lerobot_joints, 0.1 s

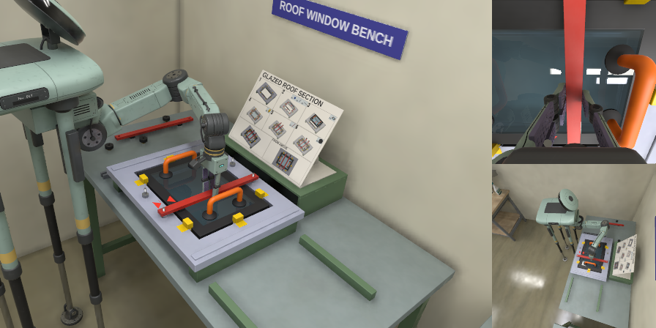R joints 9 109 83 106 -110 -91 -109, 424 -426 115, 0 0 -100, -14 -99 0, 25. Torso joints 604. Base. Camera -386 -1246 953, 65 55 -53, 68 -73 8
{"j1.pos": 9.2, "j2.pos": 108.6, "j3.pos": 83.1, "j4.pos": 106.0, "j5.pos": -109.9, "j6.pos": -91.0, "j7.pos": -108.6, "grip.pos": 21, "t1.pos": 603.8, "forward.pos": 0.0, "left.pos": 0.0, "turn_left.pos": 0.0}

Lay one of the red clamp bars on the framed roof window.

{"j1.pos": 9.2, "j2.pos": 108.6, "j3.pos": 83.2, "j4.pos": 106.0, "j5.pos": -109.9, "j6.pos": -91.0, "j7.pos": -108.6, "grip.pos": 31, "t1.pos": 603.9, "forward.pos": 0.0, "left.pos": 0.0, "turn_left.pos": 0.0}
